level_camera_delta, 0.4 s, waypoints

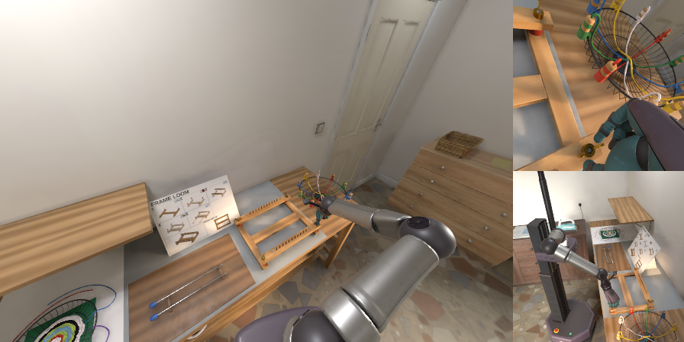R 338 799 589, -6 98 -17, 35 18 92, 13, tips 15 27 124, 15 67 126, 6 44 74, -10 40 66, -22 39 59. Base. Camera 888, 0 60 80, 100 0 0

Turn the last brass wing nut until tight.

R500508498500613500499t501500500i500499500m500500499r500500499l500500499
